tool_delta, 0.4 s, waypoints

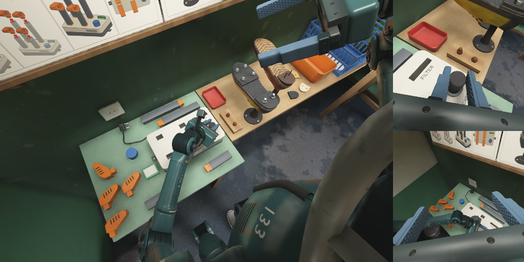R 115 203 271, -85 51 9, 13 4 99, 110. L 75 672 347, 51 58 64, 78 1 -63, 26. Base. Camera 797, 1 90 43, 100 -2 0

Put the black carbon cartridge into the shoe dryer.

R500500500 L490499506500500500487 B500500500
